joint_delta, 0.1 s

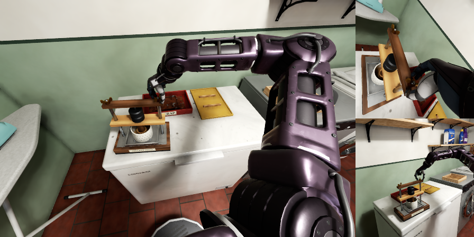R joints 123 57 -115 116 79 -59 49, 503 -178 262, 0 0 -100, 97 24 0, 34, tips 12 15 105, 20 62 105, 5 63 105, -8 33 55, -18 33 50. Torso joints 699. Base. Head -30 46. Camera 120 -43 571, 59 -35 -73, -50 -86 0

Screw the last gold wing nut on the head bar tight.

R495507504493518514454491t501508499i500497500m500496499r500500500l500500500 B500500500
